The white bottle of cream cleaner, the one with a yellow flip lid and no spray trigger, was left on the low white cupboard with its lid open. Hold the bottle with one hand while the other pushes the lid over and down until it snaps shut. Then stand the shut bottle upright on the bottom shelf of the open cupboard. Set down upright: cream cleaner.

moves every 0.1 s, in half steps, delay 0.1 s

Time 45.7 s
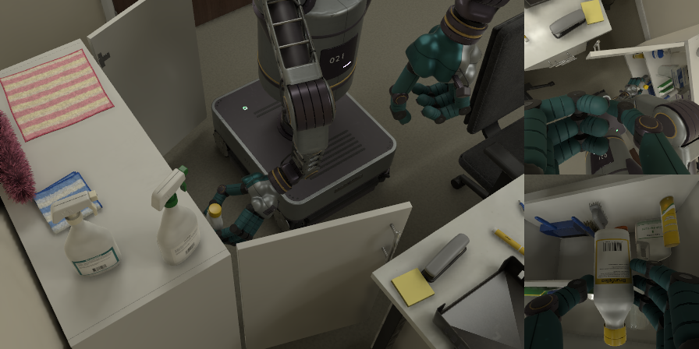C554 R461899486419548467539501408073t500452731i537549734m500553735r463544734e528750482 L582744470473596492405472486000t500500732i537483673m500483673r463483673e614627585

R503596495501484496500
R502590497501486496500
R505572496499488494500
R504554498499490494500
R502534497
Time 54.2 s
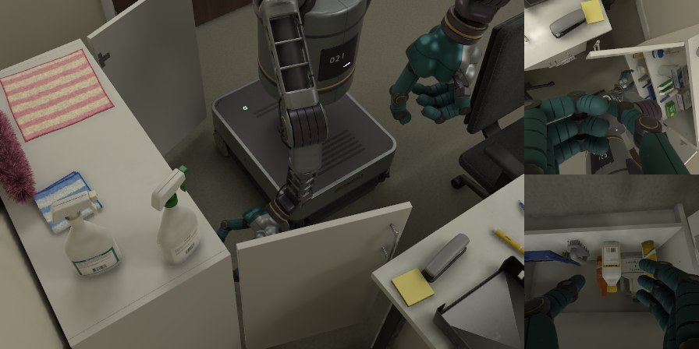C554 R466940476428554457551499414111t500429732i537567734m500568735r463568734e527782495 L582744470473596492405472486000t500500732i537483673m500483673r463483673e614627584

done
